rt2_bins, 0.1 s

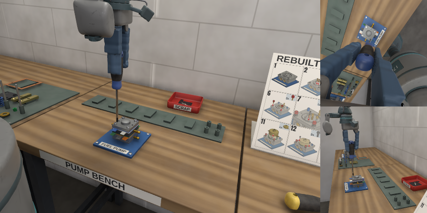R 386 -140 224, 0 1 -100, -98 -17 0, 31. Base. Camera -52 -417 372, 85 30 -43, 36 -93 7

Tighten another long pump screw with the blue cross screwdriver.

0 131 127 128 128 127 173 191 128 128 128
